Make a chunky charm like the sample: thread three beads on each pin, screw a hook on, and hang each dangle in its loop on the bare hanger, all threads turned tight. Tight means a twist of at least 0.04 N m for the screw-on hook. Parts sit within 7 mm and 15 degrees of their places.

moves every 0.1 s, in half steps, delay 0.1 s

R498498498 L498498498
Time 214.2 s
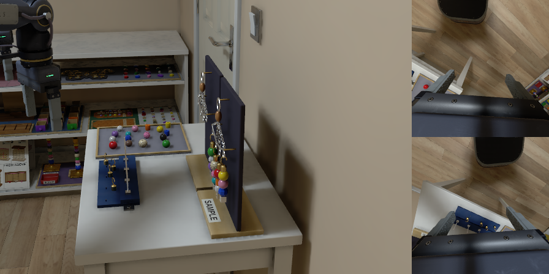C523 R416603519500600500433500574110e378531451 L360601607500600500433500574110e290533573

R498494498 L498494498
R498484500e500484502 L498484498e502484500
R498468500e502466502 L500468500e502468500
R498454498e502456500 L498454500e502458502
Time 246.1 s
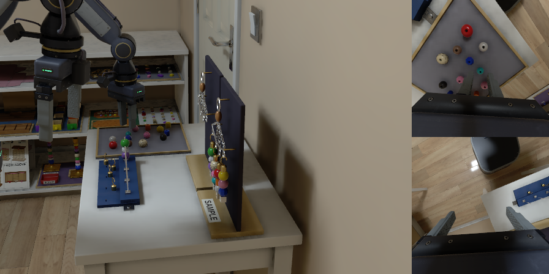C523 R441584465488599500514502599110e373504452 L447640610500600500424500565029e395523605

L500498498
hold
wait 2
L498506500
L498514500
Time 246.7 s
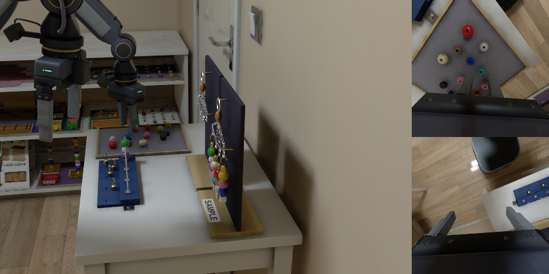C523 R441584465488599500514502599110e373504452 L447640610500600500424500565029e395523605

L498524500
L498530500
L498526500
L498518500
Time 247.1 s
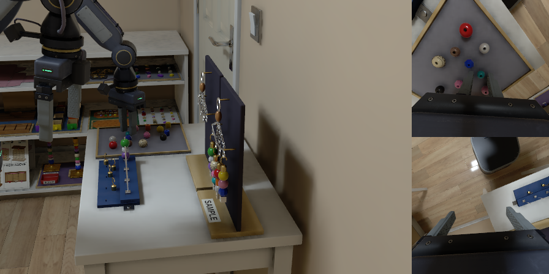C523 R441584465488599500514502599110e373504452 L447646610500600500424500565029e398526605

L498508500
hold
hold
L498498500500500500484
hold
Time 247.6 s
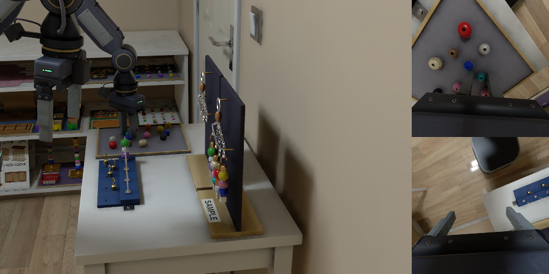C523 R441584465488599500514502599110e373504452 L447648610500600500424500565029e399527605

hold
hold
hold
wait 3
L498488500
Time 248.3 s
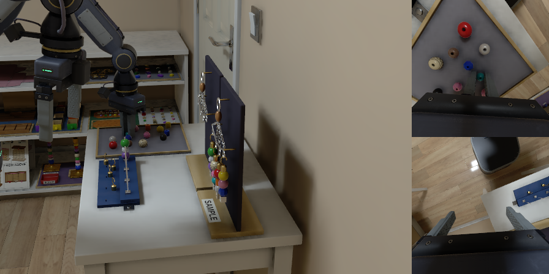C523 R441584465488599500514502599110e373504452 L447647610500600500424500565017e399527605

L498476500
L498456494
L501440482500504500500
L505436458500514500500
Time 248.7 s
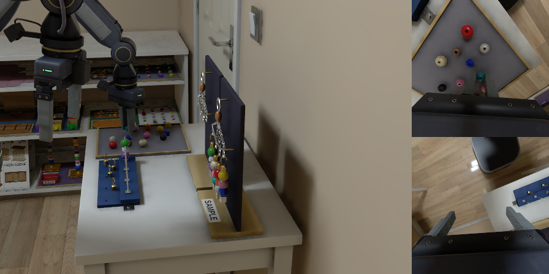C523 R441584465488599500514502599110e373504452 L447641609500600500424500565017e397524605

L506440434500522500500
L507452418500526500500
L510464406500528500500
L510476402500530500500
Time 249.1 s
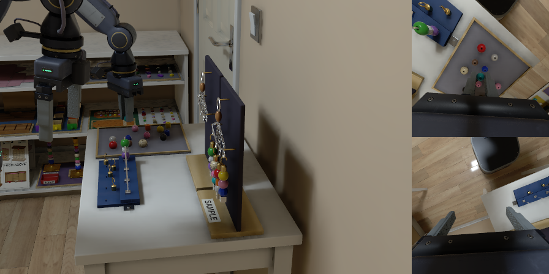C523 R441584464488599500514502599110e373504452 L449629594500600500436500577017e391518599

L510484402500532500500
L510488398500532500500
L510492396498532500500
L512496401498532500500
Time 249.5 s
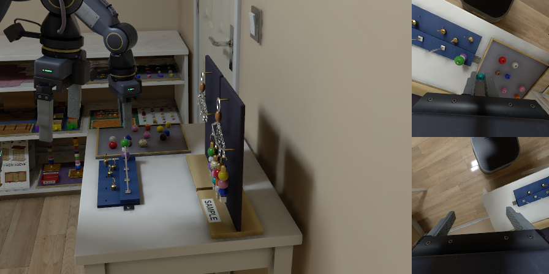C523 R441584464488599500514502599110e373504452 L452626573500600500456500590017e393517590

L510498402500532500500
L509498412500528500500e522516465
L507498424500524500500e520516473
L503500448498516500500e513512479
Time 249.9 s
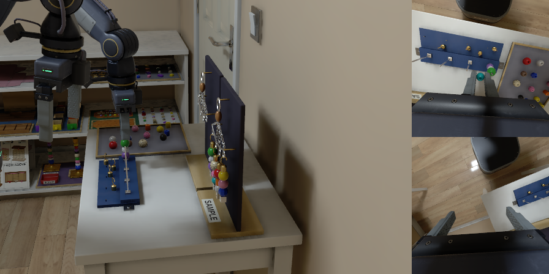C523 R441584464488599500514502599110e373504452 L454626553500600500477500597017e398520582

L502500470498510498500e507506486
L501498488
hold
L498500502500500500500
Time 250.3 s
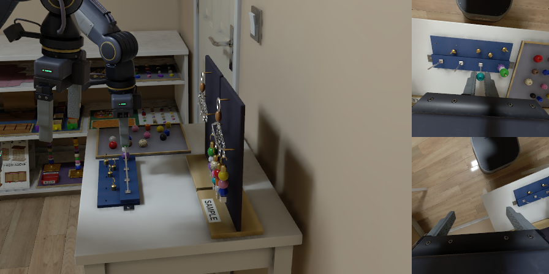C523 R441584464488599500514502599110e373504452 L455626547501600500483501599017e399521579

hold
hold
L498498502
hold
L498498504
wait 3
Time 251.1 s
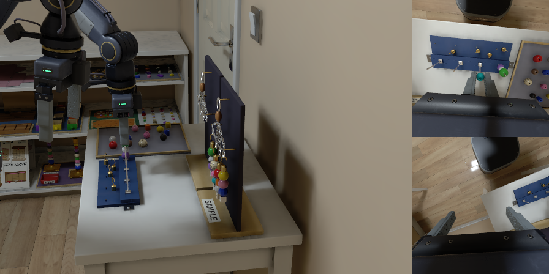C523 R441584464488599500514502599110e373504452 L455626547500600500483500599017e399521579

L498506500
L498514500
L500528502
L500540502
L498554502
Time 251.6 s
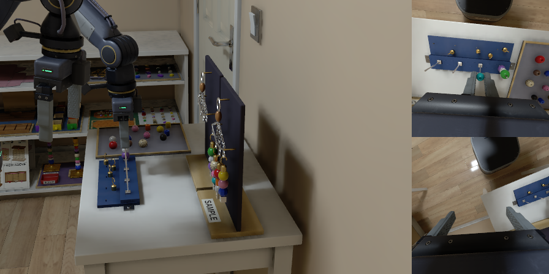C523 R441584464488599500514502599110e373504452 L455629547500600500483500599017e401522578

L498558500
L498548500
L498532500
L498514502
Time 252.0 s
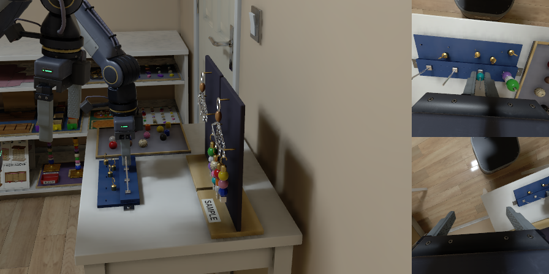C523 R441584464488599500514502599110e373504452 L455641547500600500483500599017e406528576

hold
hold
hold
L498498500500500500510
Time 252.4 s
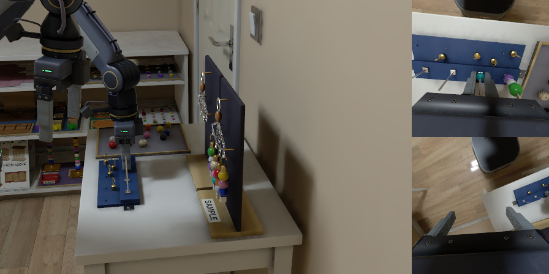C523 R441584464488599500514502599110e373504452 L455643547500600500483500599017e407529576

hold
hold
hold
hold
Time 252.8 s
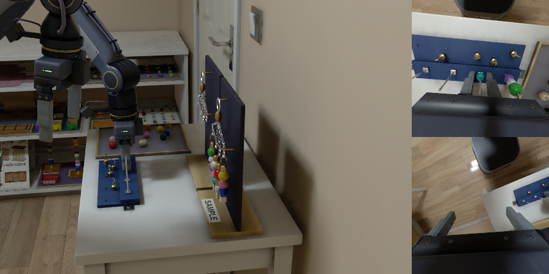C523 R441584464488599500514502599110e373504452 L455643547500600500483500599027e407529576

hold
L498492502
L498480502
L498462502
L498438500
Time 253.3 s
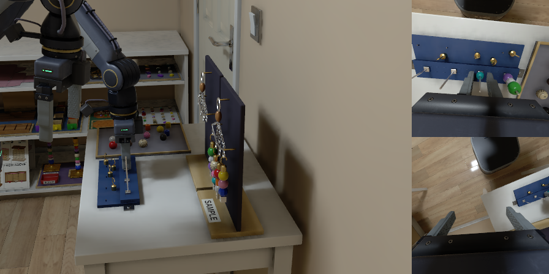C523 R441584464488599500514502599110e373504452 L455641547500600500483500599027e406528576

L498432502
L498442504
L501464520
L503482542
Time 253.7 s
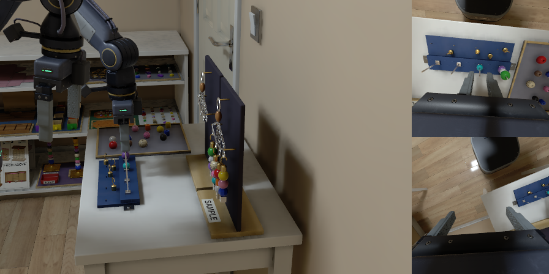C523 R441584464488599500514502599110e373504452 L455629547500600500483500599027e400522578

L506494570500500500505
L507498591
L508500607
L509502613
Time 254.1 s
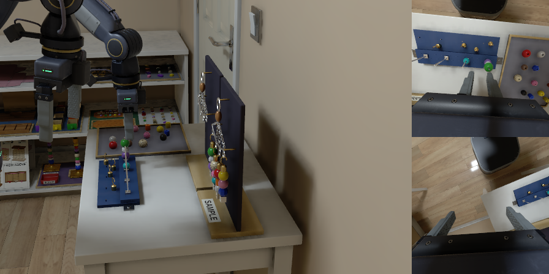C523 R441584464488599500514502599110e373504452 L456626560500600500483500599027e399521586

L509506615
L509508615
L509512611
L510520609
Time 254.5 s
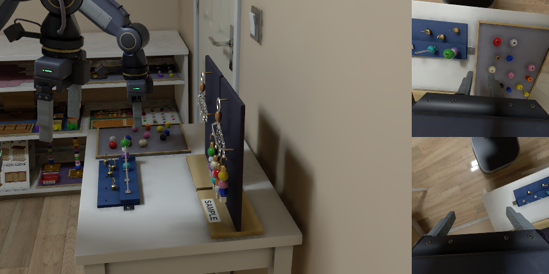C523 R441584464488599500514502599110e373504452 L459628584500600500483501599032e397522598

L508532599
L506542574
L503544548502500500500
L501536522
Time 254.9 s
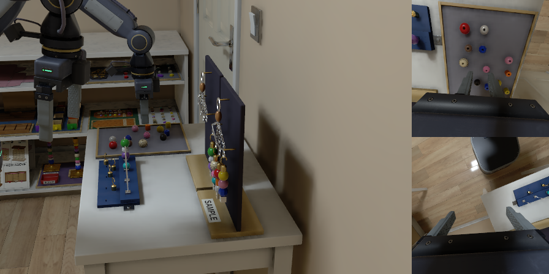C523 R441584465488599500514502599110e373504452 L461634605500600499483501599032e399527607

L500522506
L498510500
hold
hold
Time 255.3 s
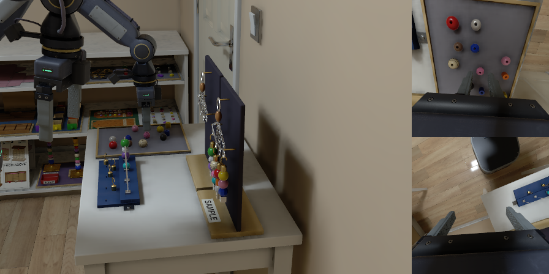C523 R441584465488599500514502599110e373504452 L461640608500600500483500599032e401531608

hold
hold
hold
L500498498
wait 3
L498504500
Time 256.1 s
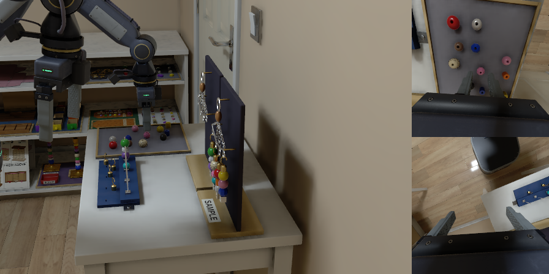C523 R441584465488599500514502599110e373504452 L461640607500600500483500599032e401531608

L498512500
L496524502
L496532502
L498528500
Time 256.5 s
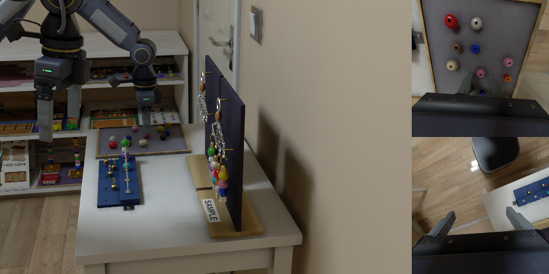C523 R441584465488599500514502599110e373504452 L461644608500600500483500599032e402532608

L498518500
L498508500
hold
hold
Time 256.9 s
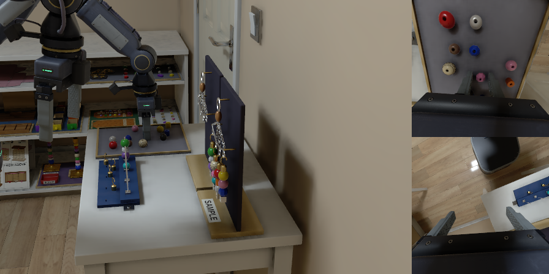C523 R441584465488599500514502599110e373504452 L461648608500600500483500599032e404534608

L498498500500500500482
hold
hold
hold
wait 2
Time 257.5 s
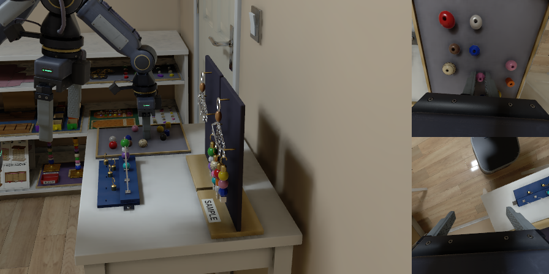C523 R441584465488599500514502599110e373504452 L461647608500600500483500599018e404534608

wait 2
L498486502
L498472500
L497450488
L496434474
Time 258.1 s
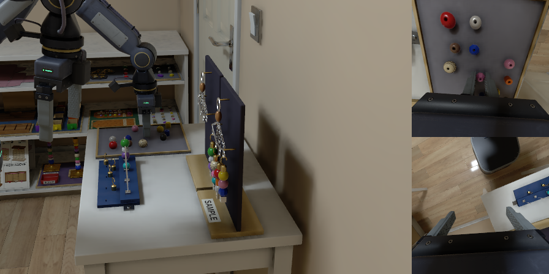C523 R441584465488599500514502599110e373504452 L461645608500600500483500599018e403533608

L493428445
L491438419e480466471
L488452401e488472463
L486468393
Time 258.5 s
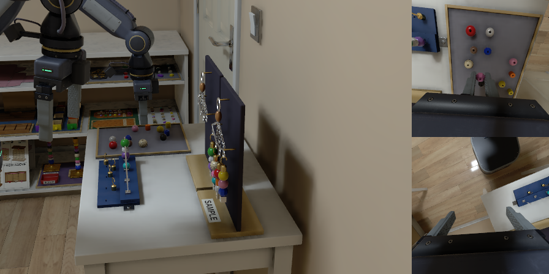C523 R441584465488599500514502599110e373504452 L460631597500600500483500599018e398525603

L487480391
L487488387
L487492389
L487496391
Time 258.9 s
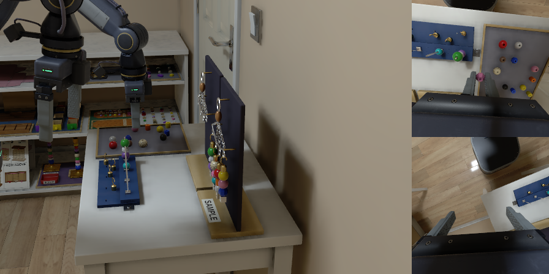C523 R441584464488599500514502599110e373504452 L458626574500600501483499599018e398521593

L486498397498500500500
L489498411
L492498437
L494498464
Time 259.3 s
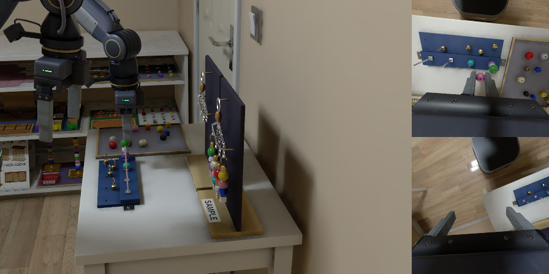C523 R441584464488599500514502599110e373504452 L455626552500600500483500599018e399521581

L497498486
hold
L498500502
hold
hold
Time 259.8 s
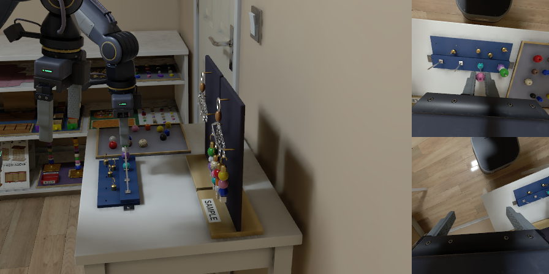C523 R441584464488599500514502599110e373504452 L455626547500600500483500599018e400521579

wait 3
L498500502
hold
hold
L498498502
L498502502
L498508502
L498516502
L498524502
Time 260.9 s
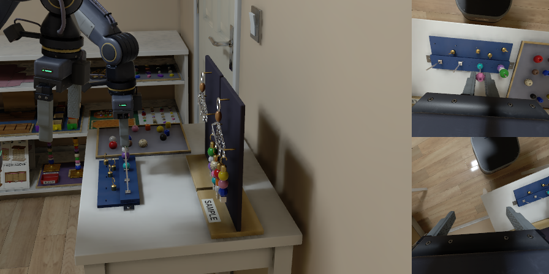C523 R441584464488599500514502599110e373504452 L455627547500600500483500599018e400522578

L498534502
L498544500
L498544500
L498530500
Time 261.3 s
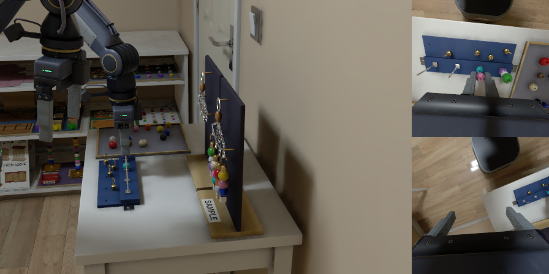C523 R441584464488599500514502599110e373504452 L455634547500600500483500599018e403525577

L498516502
hold
L498500502
hold
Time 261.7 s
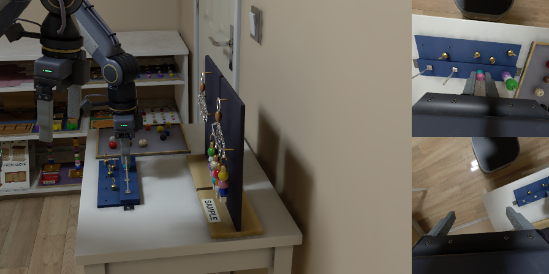C523 R441584464488599500514502599110e373504452 L455639547500600500483500599018e405527576

hold
L498500500500500500510
hold
hold
hold
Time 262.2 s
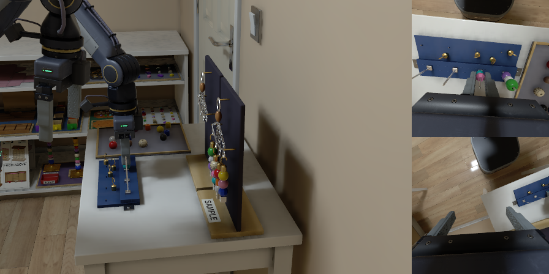C523 R441584464488599500514502599110e373504452 L455639547500600500483500599018e405527576

hold
hold
L498492502
L498480502
L498462500
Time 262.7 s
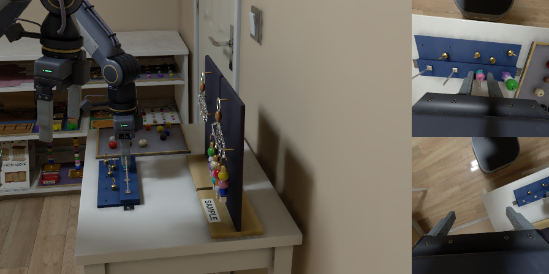C523 R441584464488599500514502599110e373504452 L455639547500600500483500599028e405527576

L498442500
L499436512
L502448532
L507466558500500500509
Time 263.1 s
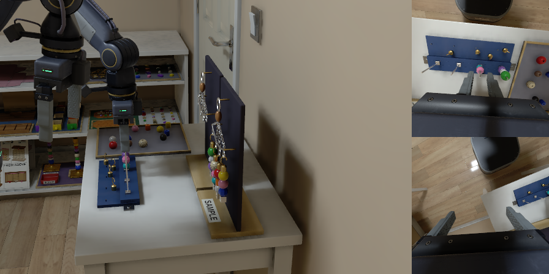C523 R441584464488599500514502599110e373504452 L455628548500600500483500599028e401522578

L507486585
L510500605
L511508611
L510518609
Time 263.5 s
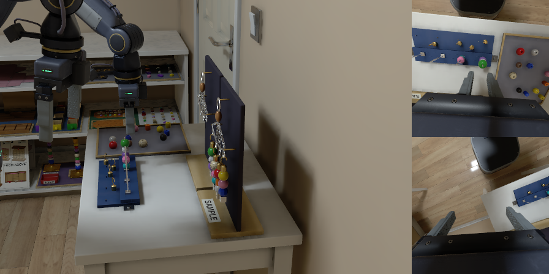C523 R441584464488599500514502599110e373504452 L457624564500600500483500599028e397520588

L510528607
L508542593
L506554564
L502554538
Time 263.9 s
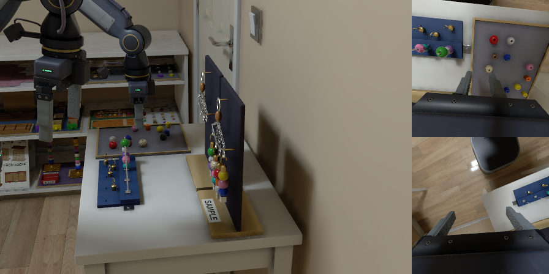C523 R441584465488599500514502599110e373504452 L459631586500600500483500599037e399524598

L499542518
L500522504
L498508500
hold
